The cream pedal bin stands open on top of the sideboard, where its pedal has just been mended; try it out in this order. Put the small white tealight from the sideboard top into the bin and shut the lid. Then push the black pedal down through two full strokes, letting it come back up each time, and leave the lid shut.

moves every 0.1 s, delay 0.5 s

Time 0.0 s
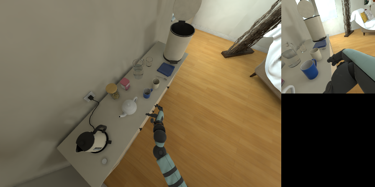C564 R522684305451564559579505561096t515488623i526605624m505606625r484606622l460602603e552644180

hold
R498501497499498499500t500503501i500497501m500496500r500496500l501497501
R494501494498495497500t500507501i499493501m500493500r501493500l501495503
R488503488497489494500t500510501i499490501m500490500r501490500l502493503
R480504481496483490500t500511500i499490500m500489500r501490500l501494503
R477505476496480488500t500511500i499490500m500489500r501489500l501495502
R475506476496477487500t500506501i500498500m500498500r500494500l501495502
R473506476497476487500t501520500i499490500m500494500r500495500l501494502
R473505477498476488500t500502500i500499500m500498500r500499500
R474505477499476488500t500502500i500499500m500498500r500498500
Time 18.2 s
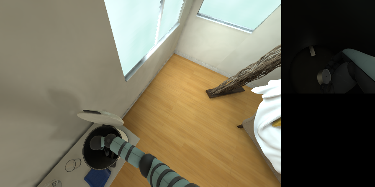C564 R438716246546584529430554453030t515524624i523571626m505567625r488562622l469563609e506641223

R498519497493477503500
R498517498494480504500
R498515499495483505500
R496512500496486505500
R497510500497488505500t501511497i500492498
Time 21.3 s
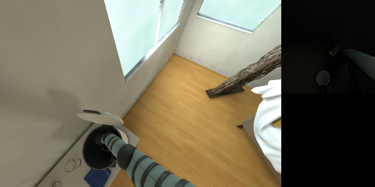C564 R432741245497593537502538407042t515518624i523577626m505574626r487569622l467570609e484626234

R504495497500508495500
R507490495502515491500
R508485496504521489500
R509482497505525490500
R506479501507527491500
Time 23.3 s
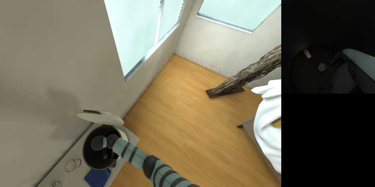C564 R440706246545589510411546493050t515514624i523579625m505580626r486580622l465580609e518646218

R496446502502510528500
R495443503503507528500
R495442503504504526500
R495442503505503525500
R496442504505502524500
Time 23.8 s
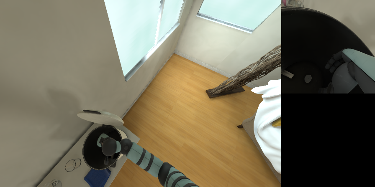C564 R438681246501600501405501530050t515514624i523579625m505580626r486580622l465580609e536649208

R498442505505502524500
R499442506506502524500
R501443506505502523500
R503443508504503523500
R506444511502503523500
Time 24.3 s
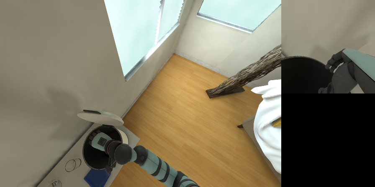C564 R435652248457590508417457537050t515514624i523579625m505580626r486580622l465580609e547648201

R508446514498504524500
R511451519492505524500
R514459522487505524500
R514471524482505522500
R513483523478504519500
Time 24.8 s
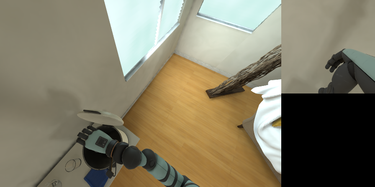C564 R434618252424562518446424535050t515514624i523579625m505580626r486580622l465580609e550648198

R512493521476502516500
R511499519475502515500
R510503517476502513500
R509506515478501511500
R508508513480501510500
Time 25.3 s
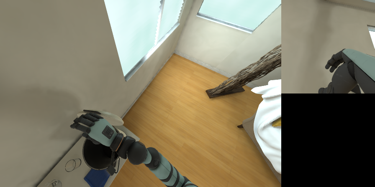C564 R441595263405529516485420558050t515514624i523579625m505580626r486580622l465580609e549648198

R506509510481501509500
R506508509483500509500
R506508508485500508500
R505508507486501507500
R504508506486501506500
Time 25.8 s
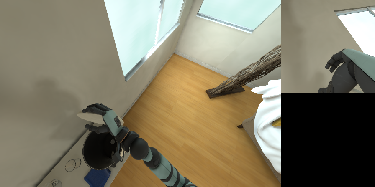C564 R446595272401509510504452587050t515514624i523579625m505580626r486580622l465580609e550647196

R504508505488501506500
R504507504490501505500
R503507504491501504500
R502505503492500504500
R502503501
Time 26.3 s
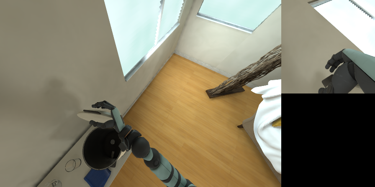C564 R450599276401496510511482598050t515514624i523579625m505580626r486580622l465580609e552647195

R501501501
hold
hold
R499498493502500500500
R497497486505500499500
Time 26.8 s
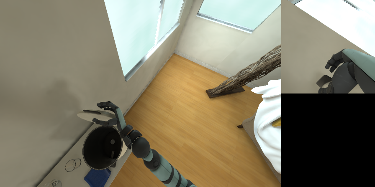C564 R451602279401489512512501599050t515514624i523579625m505580626r486580622l465580609e553647194

R495499475509498497500
R493501465514496496500
R493504458517496495500
R492507456518495494500
R491511456519495493500l500499500
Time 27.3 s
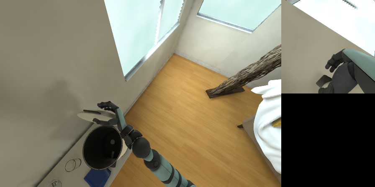C564 R451602277401489512512499599050t515514624i523579625m505580626r486580622l465580609e555646194

R491514457519495493500
R492517458519495493500
R492520459519495492500
R492524461520495492500
R493527463520496493500
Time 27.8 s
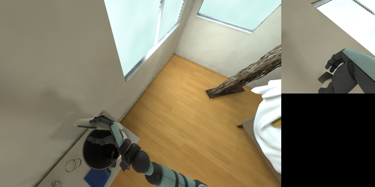C564 R447604255400497503503469595050t515514624i523579625m505580626r486580622l465581609e569643197

R494530466520497493500
R494533468521497493500
R494535470521497493500
R495537473520498493500
R495539476520499493500
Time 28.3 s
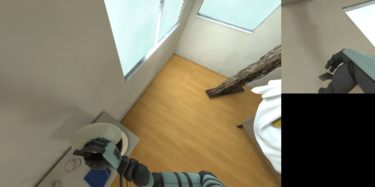C564 R443616233401512496489436576050t515514624i523579625m505580626r486580622l465580609e577641208

R496540480520500494500
R497536485517500495500
R497530489514500496500
R498523493511501497500t501501500
R499516495508501497500
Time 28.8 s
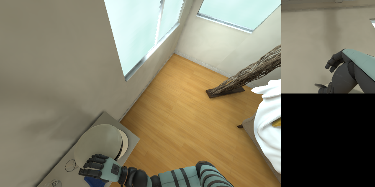C564 R440636216404527500476414545051t515514624i523579625m505580626r486580622l465580609e575641217

R499512497505500498500
R499508498503500499500
R500506499503500499500
R500504499502500499500t500502500
R500504499501500499500
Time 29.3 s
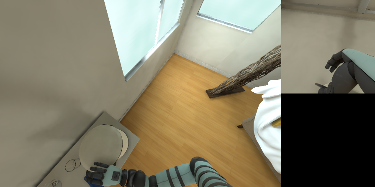C564 R438653210406533510469407519051t515514624i523579625m505580626r486580622l465580609e570642219

R499504499501500499500
R500503500502500499500
R500502500
R500503499501501500500
R499503499501501500500t500502500
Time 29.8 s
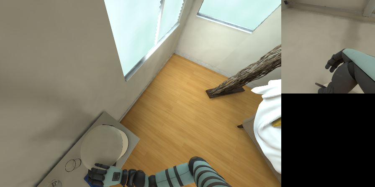C564 R438657209407534512467406514051t515514624i523579625m505580626r486580622l465580609e570643219

R499503500502500500500
R500503500
hold
R500500500500500499500t500499500
R500500500
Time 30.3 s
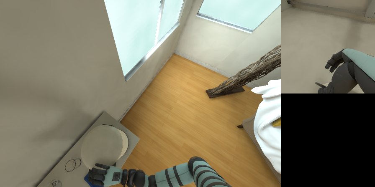C564 R438659209407535514467406511050t515514624i523579625m505580626r486580622l465580609e569643219

hold
R500501499t500502500i500499500m500498500r500498500l500498500
R498502492501500499500t500505500i500495500m500494500r500495500l501495500
R494504482503499498500l501495500
R490513470509497494500t500504500i500495500m500494500r500495500l501495500
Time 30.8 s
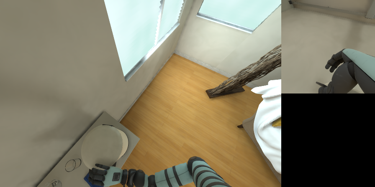C564 R438660209408535514466407510049t515515624i523579625m505580626r486580622l465580609e569643219

R488522462514496488500t500504500i500496500m500494500r500494500l501495500
R489529465517496484500t500504500i500496500m500494500r501494500l501495500
R490534473519495483500t500504500i500496500m500494500r501494500l501495500
R492537482520495481500t500504500i500496500m500494500r501494500l501495500
R493538490519495480500t500504500i500496500m500494500r501494500l501495500
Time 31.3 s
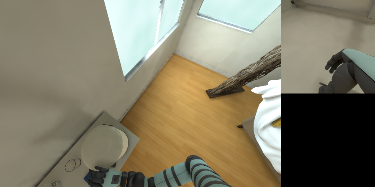C564 R436663201409539515461408503040t515519624i523575625m505574626r487575622l466574609e564644221

R495540497517495479500t500505500i500496500m500494500r501494500l501495500
R496541502516495478500t500505500i500496500m500494500r501494500l501495500
R497543506515495477500t500505500i500496500m500494500r501494500l501495500
R498545511513495477500t500505500i500496500m500495500r501494500l501495500
R499545515511495476500t500505500i500496500l501495500
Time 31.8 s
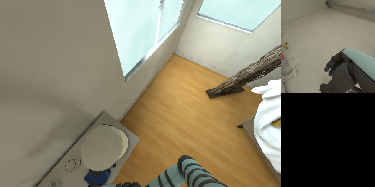C564 R431681188422558524437428472028t515524625i522569625m505565626r488566622l468568609e557646219

R501546518509495475500t500505500i500496500
R503546520507495475500t500505500i500496500
R504545522505496476500t500504500i500496500
R503538518503497481500i500495500
R503530513501498487500t500505498i500498499m500499499
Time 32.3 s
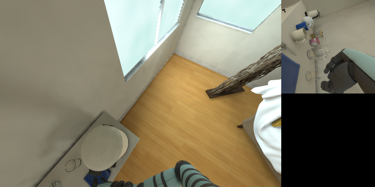C564 R430706192449577538419471449013t515532625i522563625m505557626r488557622l469560609e551648211

R503523508500499492500t500501500i500498500
R502517504500500496500
R501513501
R501512500m500501500
R500512500
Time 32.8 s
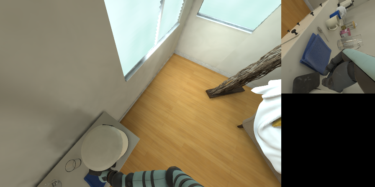C564 R433732203483588544420513441003t515538624i521556625m505556626r488556622l470557609e537649207

R501513501
R504516502500500499500
R505519503i501509504
R507519504i501511504
R507519505i501513505
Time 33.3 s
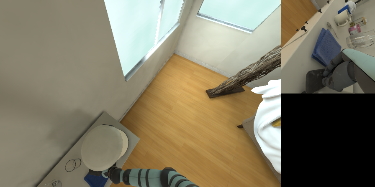C564 R433739204485589544421516441000t515538625i521552624m505555625r488556622l470557609e533648206

R507518504i501515505
R507516504i501517506
R506512504t501502499i501518506
R505509503500500499500
Rt500501500i502518506
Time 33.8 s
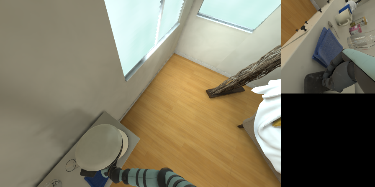C564 R432743203485589543421515441000t515536625i520547622m505556625r488556622l470557609e529648206

hold
R504506502i502520505
R504502502i502522505
R503497502i502523504
R501492501i502520504
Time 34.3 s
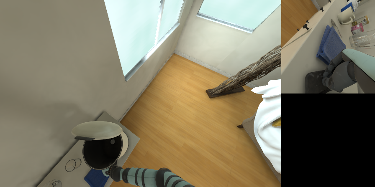C564 R433746204485589543421515441000t515538624i521550623m505556625r488556622l470557609e528648206

R500488500
R500486500i500503500
R500486500i500497499
R500487501i500495499
R501489500i499491499
